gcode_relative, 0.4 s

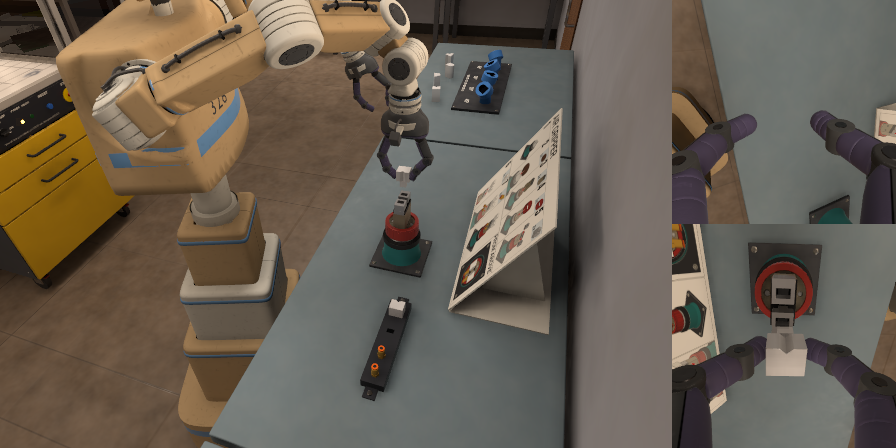R 483 -158 218, 1 0 -100, -94 35 -1, 21, tips 0 -18 144, 0 20 146. L 451 243 179, 40 -3 -91, 85 -36 39, 40, tips 0 28 146, 0 -28 147. Base. Camera 401 -981 780, -6 76 -64, 100 2 -7

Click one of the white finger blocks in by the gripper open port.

T1 G91 G1 X0.0 Y0.9 Z-5.4 A0.2 B-0.1 C0.8 S5.7
T1 M100 (thumb) 0.0 0.4 0.9
T2 G91 G1 X-0.2 Y-0.8 Z0.3 A0.0 B0.0 C0.0 S39.9
